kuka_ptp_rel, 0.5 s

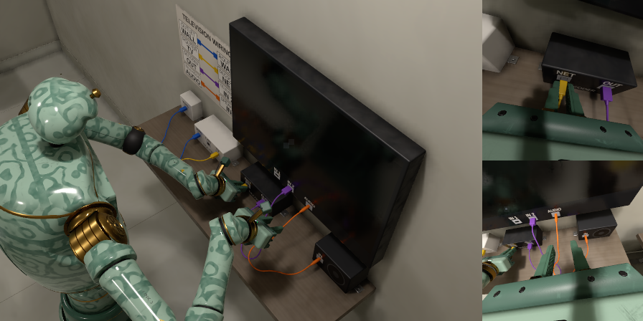R joints 34 77 -29 133 65 -67 -116, 491 -314 1048, 76 15 -64, 20 -98 0, 31. L joints 52 2 -76 81 25 -101 -68, 556 -23 854, 76 10 -65, 13 -99 -1, 14. Torso joints 336. Base. Camera 55 -926 2169, 32 58 -75, 87 -50 -1

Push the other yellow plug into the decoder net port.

R: PTP_REL {A1 0.10, A2 -0.19, A3 -0.06, A4 -0.18, A5 0.07, A6 -0.10, A7 -0.15}
L: PTP_REL {A1 1.09, A2 -0.26, A3 -0.05, A4 -2.06, A5 0.12, A6 2.04, A7 -0.94}
L: GRIP(0.0)
